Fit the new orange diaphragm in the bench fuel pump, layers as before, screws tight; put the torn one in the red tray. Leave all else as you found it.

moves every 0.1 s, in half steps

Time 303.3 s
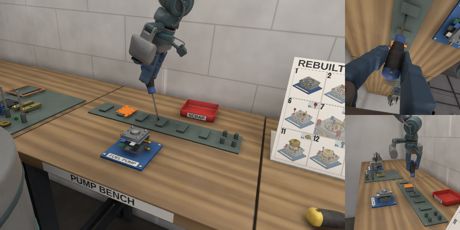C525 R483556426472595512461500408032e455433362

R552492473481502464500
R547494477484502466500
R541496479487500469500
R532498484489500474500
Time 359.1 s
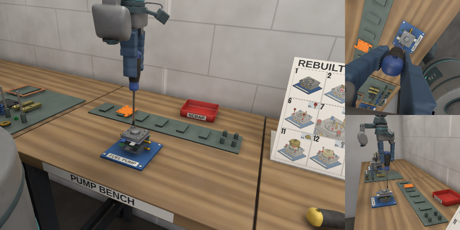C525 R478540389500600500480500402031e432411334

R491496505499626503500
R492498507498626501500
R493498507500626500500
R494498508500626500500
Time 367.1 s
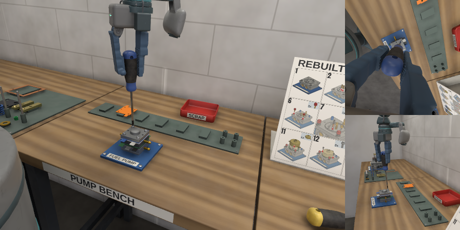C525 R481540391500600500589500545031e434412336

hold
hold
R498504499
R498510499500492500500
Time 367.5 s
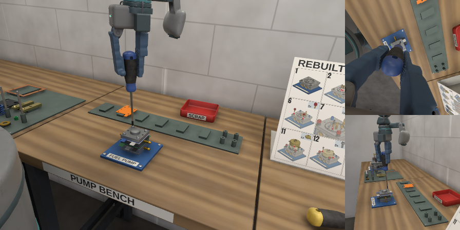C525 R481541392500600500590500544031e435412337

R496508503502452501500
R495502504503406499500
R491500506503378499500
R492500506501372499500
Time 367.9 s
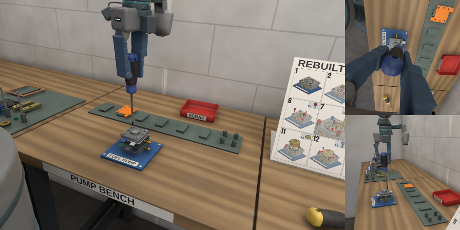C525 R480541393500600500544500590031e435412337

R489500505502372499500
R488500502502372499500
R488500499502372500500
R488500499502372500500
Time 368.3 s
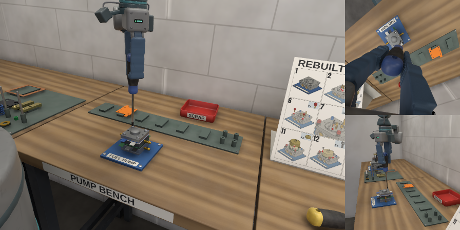C525 R478541393500600500457500590031e434412337

R489500496500374500500
R490500494500374500500
R492500492501372499500
R494500490502372499500
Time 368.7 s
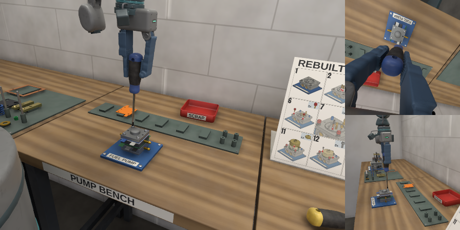C525 R477541393500600500406500534031e433412337

R494500489500372500500
R497500490500372498500
R499500490500372498500
R502500488501374498500
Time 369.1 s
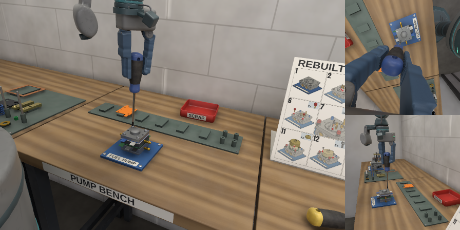C525 R476541391499600500422500438031e433411336

R505500489501374498500
R504500490501374499500
R506500494501372497500
R507500495501372497500
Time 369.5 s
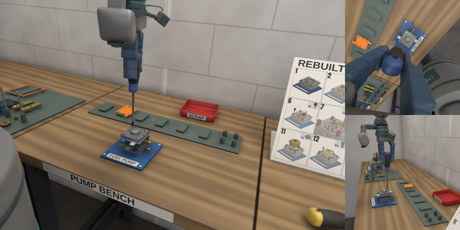C525 R478541389499600500499500400031e433411335

R508500497502372498500
R508500499502382498500
R504500499501424498500
R500500500501468498500
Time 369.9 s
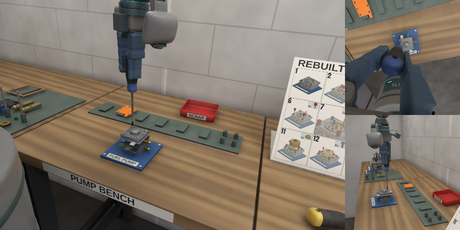C525 R479541389499600500561500421031e434412335

hold
hold
R498492499
R498486499501508498500
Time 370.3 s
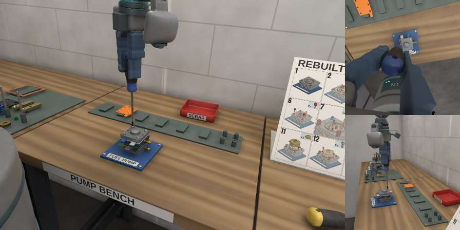C525 R479541389499600500562500422031e434411335

R494486498500548500500
R491492495500590500500
R489498498499614502500
R491498501499616502500
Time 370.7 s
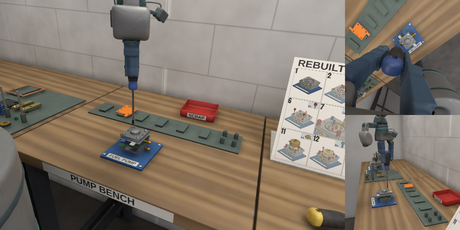C525 R478540389500600500504500400031e432411334

R491498503498618502500
R492496504498618500500
R491496505498618501500
R492496506501618502500
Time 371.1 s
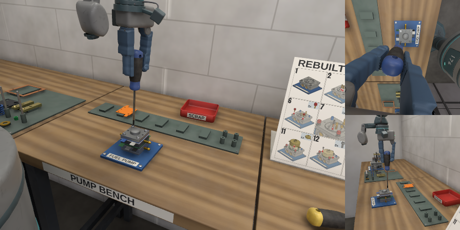C525 R477540390500600500429500430031e432411334

R495498507501618502500
R499498507499618502500
R500498509499618502500
R500496508500618500500
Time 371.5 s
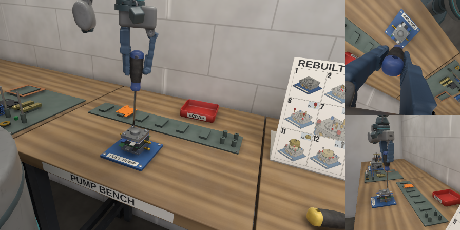C525 R477540392499600500400499496031e432411336

R502498506500618500500
R503496504500620500500
R506498504498620501500
R507498503498610501500
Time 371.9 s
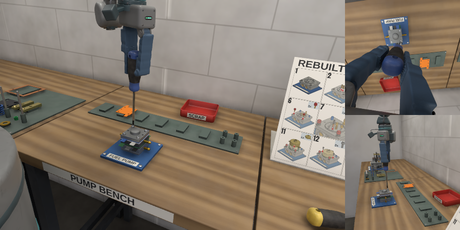C525 R478540393500600500439500579031e433412336

R504498501500570500500
R501498498501528498500
R497496496501506498500
hold
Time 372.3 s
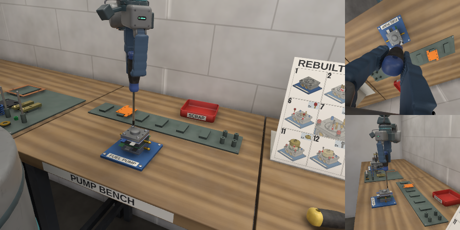C525 R478540393500600500457500590031e433412337

hold
R498498499
hold
R496498500
R493498501
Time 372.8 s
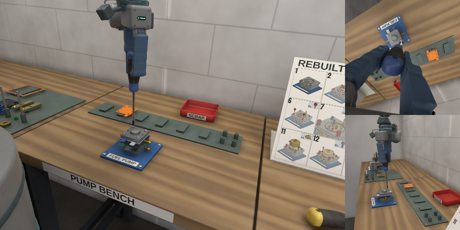C525 R478540394500600500457500590031e433412337

hold
R496500500
R498504499
R496508498500494500500
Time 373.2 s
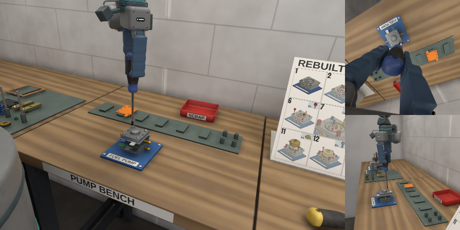C525 R478541394500600500457500590031e433412337

R495506496500454500500
R491504496500410500500
R491502492500386500500
R490502490500382500500
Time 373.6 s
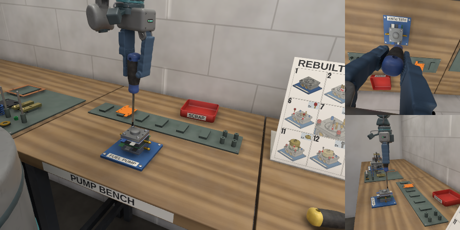C525 R476541393500600500413500548031e433412337

R492502488500382500500
R493502488500382500500
R495502487500380500500
R498502488500380500500
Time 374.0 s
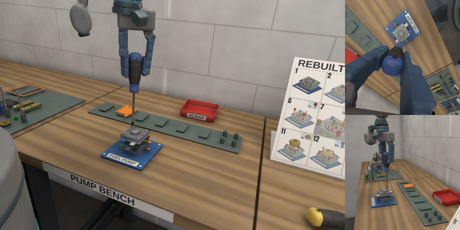C525 R476541391500600500406500467031e432411336

R501502488500380500500
R503502488501382498500
R506502489501382498500
R508502491502380499500
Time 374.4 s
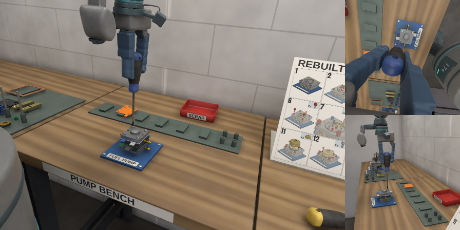C525 R477541389500600500461500408031e432411335

R510502493500380500500
R509502495502382499500
R510502497502382498500
R508502499502388498500
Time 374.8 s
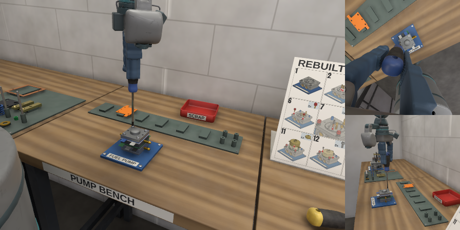C525 R479541389499600500543500410031e434411335

R504502499501426498500
hold
hold
hold
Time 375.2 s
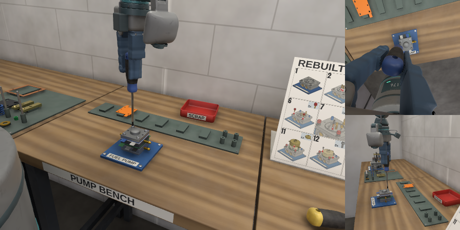C525 R480541389499600500561500421031e434412335

R498488499
R498478499500508500500
R496480492500546500500
R494490485500588500500
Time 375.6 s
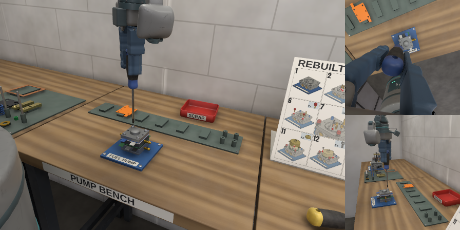C525 R480539389500600500551500414031e433411334

R491496485499612502500
R492496488497618501500
R491498491498618502500
R492498492498618500500
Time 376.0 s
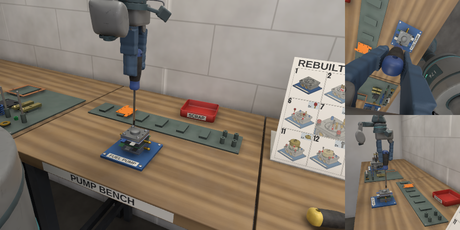C525 R478539386500600500463500407031e431410332

R494498493498618501500
R495496496498618501500
R497498497500618500500
R500498497500618500500
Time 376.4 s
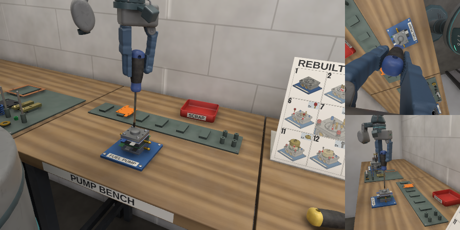C525 R478538385500600500410499456031e431410332

R501498498500618500500
R504496499500618500500
R506496498500618500500
R510496496500618500500
